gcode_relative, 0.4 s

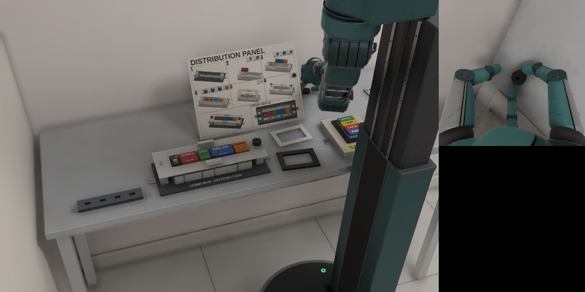R -116 -587 31, 0 -53 -85, 0 85 -53, 45, tips 0 -31 152, 26 15 152, -27 15 153. Base. Camera 658 971 1159, -20 -74 -64, -96 28 -2

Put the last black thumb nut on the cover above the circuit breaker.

G91 G1 X-0.1 Y0.3 Z-7.0 A0.0 B0.0 C0.0 S45.7
